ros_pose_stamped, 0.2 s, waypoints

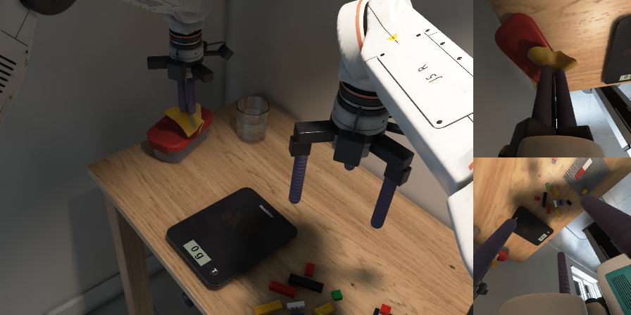R 592 26 282, 0 0 -100, 0 -100 0, 116. L 640 485 142, 0 -1 -100, 0 -100 1, 9. Camera 161 -252 775, 48 57 -66, 78 -62 3
right_pose: {position: {x: 0.5921, y: 0.0262, z: 0.2823}, orientation: {x: 1.000, y: 0.000, z: 0.000, w: 0.001}}
right_gripper: {position: 0.1160}
left_pose: {position: {x: 0.6398, y: 0.4849, z: 0.1425}, orientation: {x: 1.000, y: 0.000, z: -0.002, w: 0.003}}
left_gripper: {position: 0.0091}

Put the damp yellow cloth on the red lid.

right_pose: {position: {x: 0.5921, y: 0.0262, z: 0.2823}, orientation: {x: 1.000, y: 0.000, z: 0.000, w: 0.000}}
left_pose: {position: {x: 0.6436, y: 0.5187, z: 0.1318}, orientation: {x: 1.000, y: 0.000, z: -0.001, w: 0.000}}
left_gripper: {position: 0.0044}
